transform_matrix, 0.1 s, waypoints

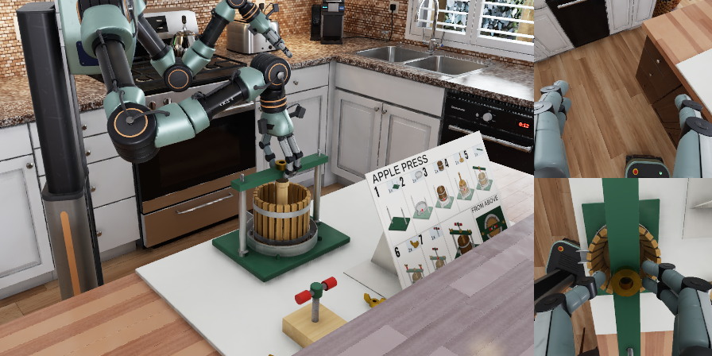R 448 -397 225, 12 4 -99, 47 -88 2, 45, tips 0 -30 145, 12 31 147, -12 32 146. L 596 261 365, 68 3 -74, 1 -100 -3, 126, tips 0 75 145, 12 -74 147, -12 -74 147. Base. Camera 191 -1573 746, 17 89 -42, 98 -19 0
right matrix: 0.876 0.466 0.123 0.448 0.465 -0.884 0.045 -0.397 0.130 0.018 -0.991 0.225; gripper: 0.045; thumb: 0.000 -0.030 0.145; index: 0.012 0.031 0.147; middle: -0.012 0.032 0.146
left matrix: 0.738 0.009 0.675 0.596 -0.014 -1.000 0.028 0.261 0.675 -0.030 -0.737 0.365; gripper: 0.126; thumb: 0.000 0.075 0.145; index: 0.012 -0.074 0.147; middle: -0.012 -0.074 0.147
base: 0.000 0.000 0.000

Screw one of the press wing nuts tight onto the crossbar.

right matrix: 0.870 0.474 0.135 0.449 0.473 -0.880 0.040 -0.398 0.138 0.029 -0.990 0.225; gripper: 0.046; thumb: 0.000 -0.031 0.145; index: 0.012 0.032 0.147; middle: -0.012 0.030 0.147
left matrix: 0.740 0.010 0.672 0.595 -0.012 -1.000 0.028 0.261 0.672 -0.029 -0.740 0.365
base: 0.000 -0.001 0.001
